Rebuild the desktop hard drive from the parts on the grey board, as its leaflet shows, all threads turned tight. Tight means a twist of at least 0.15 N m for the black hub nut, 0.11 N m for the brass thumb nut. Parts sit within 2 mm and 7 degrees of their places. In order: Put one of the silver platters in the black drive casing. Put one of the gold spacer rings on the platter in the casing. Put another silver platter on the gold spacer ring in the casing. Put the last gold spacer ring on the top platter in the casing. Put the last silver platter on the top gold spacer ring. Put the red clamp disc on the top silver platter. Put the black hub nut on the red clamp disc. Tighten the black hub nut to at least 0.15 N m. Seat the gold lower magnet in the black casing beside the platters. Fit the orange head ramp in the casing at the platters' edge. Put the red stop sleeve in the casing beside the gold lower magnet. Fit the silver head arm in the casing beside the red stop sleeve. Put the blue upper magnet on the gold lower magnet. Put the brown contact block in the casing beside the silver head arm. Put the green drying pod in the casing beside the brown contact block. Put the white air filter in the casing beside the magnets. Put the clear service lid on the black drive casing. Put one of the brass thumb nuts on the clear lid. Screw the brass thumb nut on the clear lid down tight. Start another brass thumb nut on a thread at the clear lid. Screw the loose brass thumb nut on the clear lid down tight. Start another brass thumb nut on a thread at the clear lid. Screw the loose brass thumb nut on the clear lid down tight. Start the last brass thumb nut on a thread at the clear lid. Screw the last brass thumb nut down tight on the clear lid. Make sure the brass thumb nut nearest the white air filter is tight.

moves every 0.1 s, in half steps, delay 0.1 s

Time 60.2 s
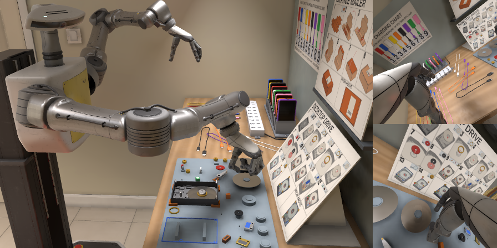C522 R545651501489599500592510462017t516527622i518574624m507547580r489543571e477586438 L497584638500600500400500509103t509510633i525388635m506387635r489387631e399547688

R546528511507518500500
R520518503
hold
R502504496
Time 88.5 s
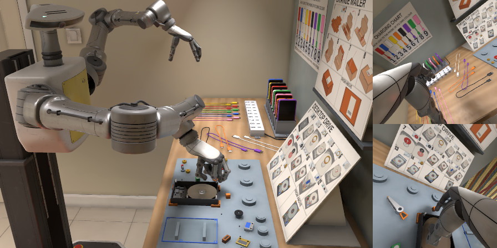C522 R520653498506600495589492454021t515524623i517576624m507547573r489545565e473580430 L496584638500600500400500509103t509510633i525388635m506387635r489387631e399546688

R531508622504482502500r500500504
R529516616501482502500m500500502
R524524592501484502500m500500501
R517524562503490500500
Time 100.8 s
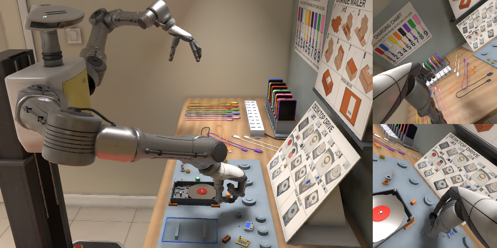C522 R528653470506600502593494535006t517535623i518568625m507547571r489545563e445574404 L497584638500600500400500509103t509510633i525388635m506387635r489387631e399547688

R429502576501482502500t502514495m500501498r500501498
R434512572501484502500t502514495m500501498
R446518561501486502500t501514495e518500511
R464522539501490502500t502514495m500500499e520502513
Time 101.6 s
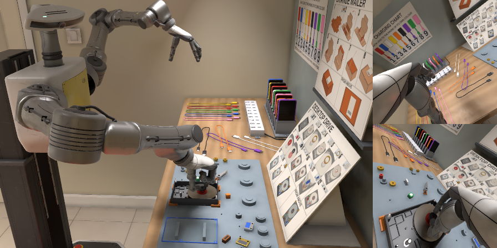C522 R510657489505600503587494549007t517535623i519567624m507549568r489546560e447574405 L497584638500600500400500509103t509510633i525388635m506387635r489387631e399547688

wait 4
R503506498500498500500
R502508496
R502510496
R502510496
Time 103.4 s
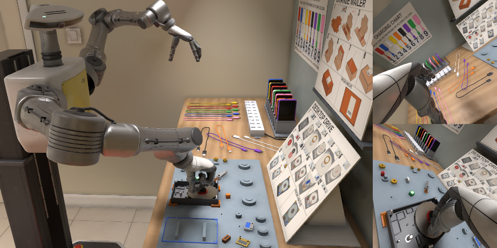C522 R509658488505600503587494549000t518539622i520554619m507548568r489546560e447574405 L496584638500600500400500509103t509510633i525388635m506387635r489387631e399547688

Rt501512496
Rt501512496
Rt501512496
R508500501t501509497i500501501m500500502r500500502
R507498500t500501499i499508503r500499506
R507494500t499493500i498515504m500499507r500498509
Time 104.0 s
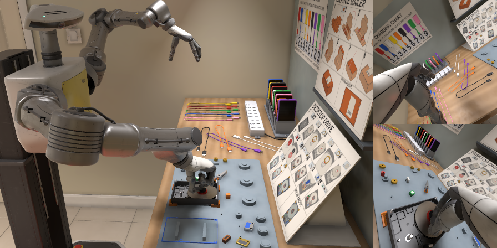C522 R509658488505600503587494549000t518540622i520554620m507548568r489546560e446574405 L496584638500600500400500509103t509510633i525388635m506387635r489387631e399547688

R508486497t499492500i498515503m500499510r500500507
R507482490t499492500r500499505
R508480484t499496500m500500506r500499503
R508484484
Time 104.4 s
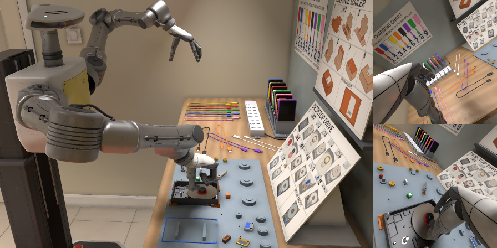C522 R511655488505600503587494549011t517531622i518570624m507547578r489545570e446573404 L497584639500600500400500509103t509510633i525388635m506387635r489387631e399547688

R507488490
R505496494
hold
hold
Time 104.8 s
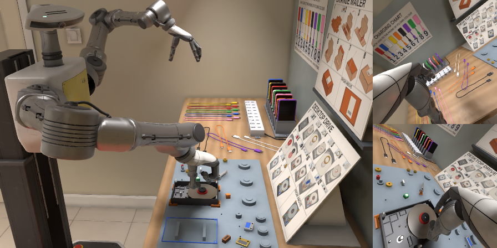C522 R511652486505600503587494549012t516531622i518571624m507547580r489544571e444571404 L497584638500600500400500509103t509510633i525388635m506387635r489387631e399547688

hold
hold
R502502496
hold
R502502496
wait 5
R500508500
R500514503
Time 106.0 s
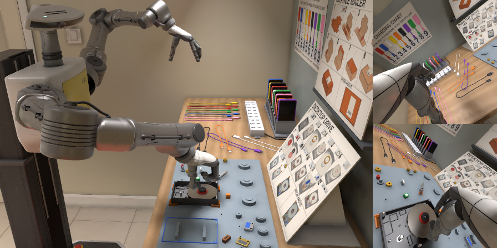C522 R511652486505600503587494549012t516531622i518571624m507547580r489544571e444571403 L497584638500600500400500509103t509510633i525388635m506387635r489387631e399547688

R499522508
R498526514
R497526512
R499518508
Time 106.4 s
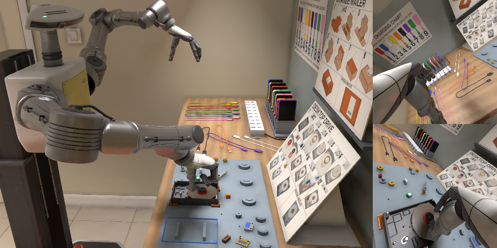C522 R510656488505600503587494549012t516531622i518571624m507547580r489544571e446573404 L497584638500600500400500509103t509510633i525388635m506387635r489387631e399547688

R501510502
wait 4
R502502499
hold
R503506498
R502508496
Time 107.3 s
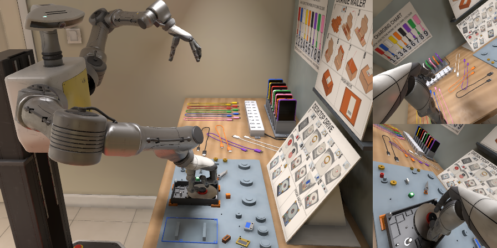C522 R510657489505600503587494549012t516531622i518571624m507547580r489544571e447574405 L497584638500600500400500509103t509510633i525388635m506387635r489387631e399547688

R502508496500498500500
hold
hold
hold
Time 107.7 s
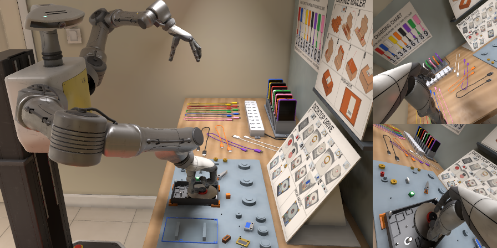C522 R510658489505600503586494550012t516531622i518571624m507547580r489544571e447575405 L497584638500600500400500509103t509510633i525388635m506387635r489387631e399547688

R502504499t501504500i500496500
Rt501505500i500495500
Rt501505500i500495500
Rt500501500i500499500
Rt500503499i500497498m500500499
Rt500505498i501495497m500500497r500500497
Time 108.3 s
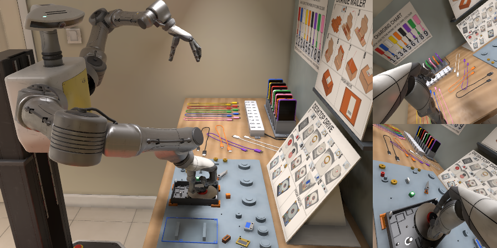C522 R510658489505600503586494550007t517534623i518568624m507547580r489544571e447575405 L497584638500600500400500509103t509510633i525388635m506387635r489387631e399547688

R500506497500522503500t500505498m500500496e511518504
R499506498500564503500i501494498r500500497 Le479492496
R502506499500600500500t500505499m500500497r500500497
R503506500499618498500t500505499m500500497r500500497e587548570
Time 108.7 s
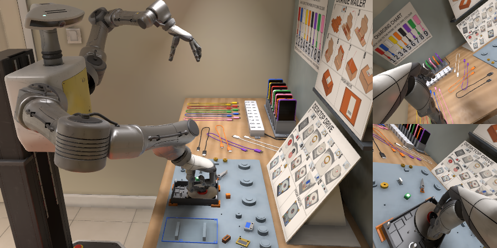C522 R510658489505600502597495524006t517535622i518568623m507547576r489544568e449578406 L496584638500600500400500509103t509510633i525388635m506387635r489387631e399546688

R503506500499624498500t500505499i501492498m500500497r500500497
R503506500497628500500t500505499i501494498m500500497r500501498e608536611
R503506500497628500500e605508626
R503508500496628501500e596466635 Le478490494
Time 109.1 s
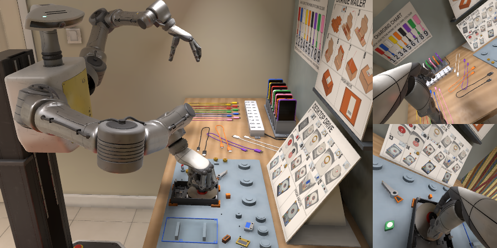C522 R510658489504600498581495441007t517534622i518567624m507547573r489544564e465587420 L497584638500600500400500509103t509510633i525388635m506387635r489387631e400547688

R503508500497626502500e580438633
R503506498497628502500e562434626
R505506496497628502500e544440609
R505506496497628502500e530446590
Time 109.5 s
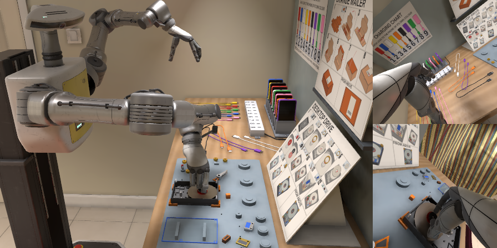C522 R510658490501600495516495401007t517534622i518567623m507547572r489545564e479577443 L497584639500600500400500509103t509510633i525388635m506387635r489387631e399547688

R505506496497626500500e519478558
R506506495499626498500
R505506494500628500500
R504506492500628500500
